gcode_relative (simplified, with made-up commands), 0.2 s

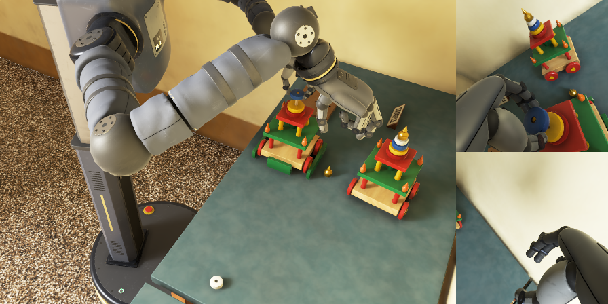R 559 -351 536, 0 0 -100, 100 0 0, 48, tips 15 16 124, 23 78 125, 6 79 125, -10 40 66, -21 39 59. L 488 104 255, 3 0 -100, -99 16 -3, 35, tips 15 -22 124, 23 -71 125, 7 -72 125, -10 -43 56, -22 -41 51. Base. Camera 447 -990 1101, -10 69 -71, 99 15 0

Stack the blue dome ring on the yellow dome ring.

T1 G91 G1 X0.0 Y0.0 Z0.0 A0.0 B0.0 C0.0 S48.0
T2 G91 G1 X0.2 Y-0.4 Z-4.4 A0.0 B0.0 C0.0 S19.7
T2 M100 (thumb) 1.7 -0.9 0.1
